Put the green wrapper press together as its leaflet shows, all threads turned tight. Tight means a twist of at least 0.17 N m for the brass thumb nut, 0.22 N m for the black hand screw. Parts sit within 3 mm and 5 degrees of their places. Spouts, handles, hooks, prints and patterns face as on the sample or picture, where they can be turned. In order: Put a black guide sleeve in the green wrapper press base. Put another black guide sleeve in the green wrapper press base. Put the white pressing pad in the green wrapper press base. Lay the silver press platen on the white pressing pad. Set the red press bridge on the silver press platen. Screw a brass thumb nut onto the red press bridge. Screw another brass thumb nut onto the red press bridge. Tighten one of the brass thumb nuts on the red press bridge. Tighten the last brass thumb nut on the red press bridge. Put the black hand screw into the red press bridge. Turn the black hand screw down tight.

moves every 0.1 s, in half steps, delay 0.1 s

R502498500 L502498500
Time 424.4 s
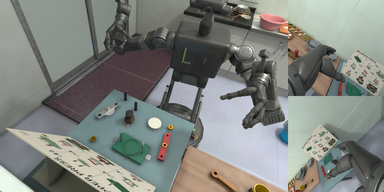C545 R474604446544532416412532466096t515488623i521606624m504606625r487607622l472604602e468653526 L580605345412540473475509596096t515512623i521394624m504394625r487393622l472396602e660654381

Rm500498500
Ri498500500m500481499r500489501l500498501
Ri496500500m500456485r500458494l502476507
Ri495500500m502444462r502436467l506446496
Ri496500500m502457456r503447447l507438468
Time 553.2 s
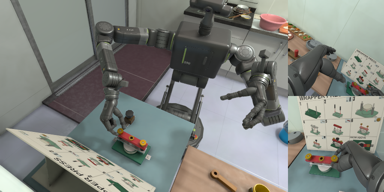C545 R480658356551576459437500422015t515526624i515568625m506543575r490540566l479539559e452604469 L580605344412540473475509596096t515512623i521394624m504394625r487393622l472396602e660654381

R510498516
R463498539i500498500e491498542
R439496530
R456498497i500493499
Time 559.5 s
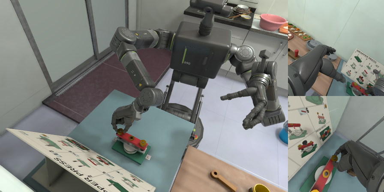C545 R482658355491597476406500534008t511531623i517564625m507545563r490543556l478542551e481592429 L580605344412540473475509596096t515512623i521394624m504394625r487393622l472396602e660654381

R504496500500536500500
R502496500500526500500
R502496502500514500500
hold
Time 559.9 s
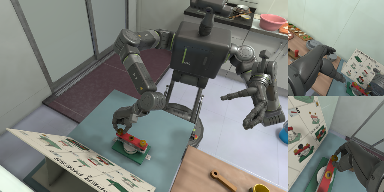C545 R482658355487597478414500551008t511531623i517564625m507545563r490543556l478542551e485593425 L580605344412540473475509596096t515512623i521394624m504394625r487393622l472396602e660654381

hold
Rt514526490i503473489
Rt506509498i500491498
R500494502t500499500i499500500
Rt500498500i499501500
Rt501498500i499502499
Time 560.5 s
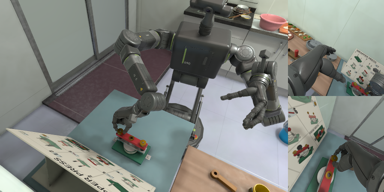C545 R482657355486597478415500552011t509530623i517566626m507545563r490543556l478542551e485593425 L580605344412540473475509596096t515512623i521394624m504394625r487393622l472396602e660654381

R502498504500502500500t502498500
Rt502493500i499505499m500500502r500499501l500499501
R500496502t503493501i499506500m500499506l500500503
R502480504t503495501i498506500m500498507r500498506l500499503
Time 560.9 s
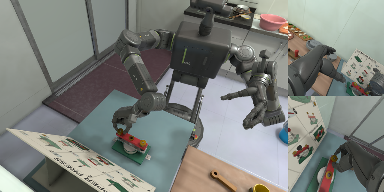C545 R482657355486597478415500553017t511525623i517569625m507544564r490543556l478541552e486593424 L580605344412540473475509596096t515512623i521394624m504394625r487393622l472396602e660654381

R504464506500498500500i499501501m500499507r500499504l501498506
R508456506498490500500t502500500i499498500m500500505r500498507
R510458504496480498500m500501504l500500503
R512470498494468498500r500499505l500500502
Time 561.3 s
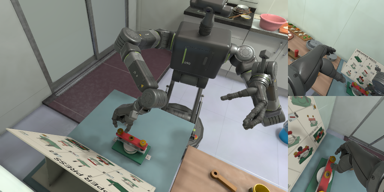C545 R483651356487596477413500550021t514522624i515572626m507543572r490541562l478539557e484590427 L580605344412540473475509596096t515512623i521394624m504394625r487393622l472396602e660654381

R514480494492460498500r500500502
R516490492492456498500e475484529
R516494492490456498500r500500501l501500501
R516494492490456498500
